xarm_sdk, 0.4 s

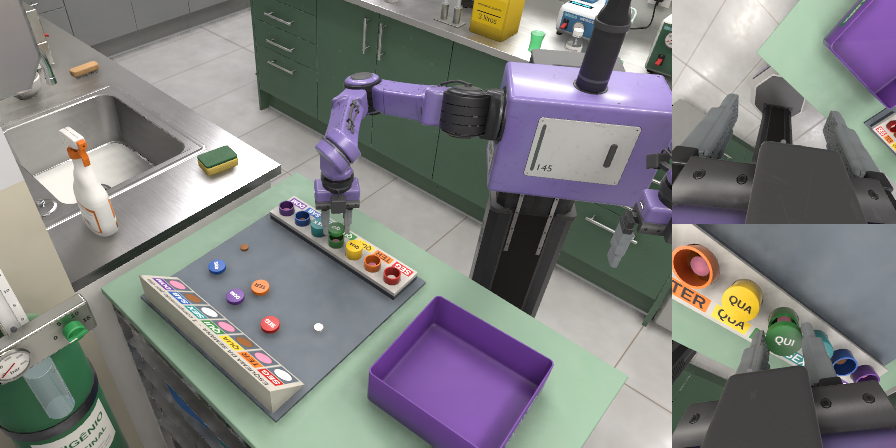R 250 -496 975, -1 0 -100, 26 -97 0, 37. L 487 44 1206, 0 0 -100, 0 -100 0, 94. Base. Camera 1191 -340 1845, -73 -12 -67, -17 98 1
right.set_servo_cartesian([250.0, -495.7, 974.8, 179.8, 0.4, 15.1])
right.set_gripper_position(336)
left.set_servo_cartesian([486.7, 44.4, 1205.9, 180.0, 0.0, 0.0])
left.set_gripper_position(850)
base.move(0.0, 0.0, 0.0)

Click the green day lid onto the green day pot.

right.set_servo_cartesian([248.3, -494.4, 964.8, 180.0, 0.5, 15.1])
right.set_gripper_position(263)
left.set_servo_cartesian([487.0, 44.4, 1205.7, 180.0, -0.1, 0.0])
base.move(0.1, 0.0, 0.0)
